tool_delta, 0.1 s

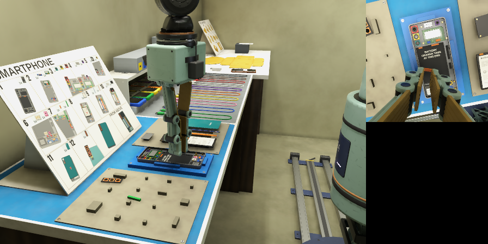R -14 316 705, 0 100 0, 58 0 82, 13. Camera 1181, 0 35 94, 100 1 0

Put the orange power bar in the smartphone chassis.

R504509502499499535498
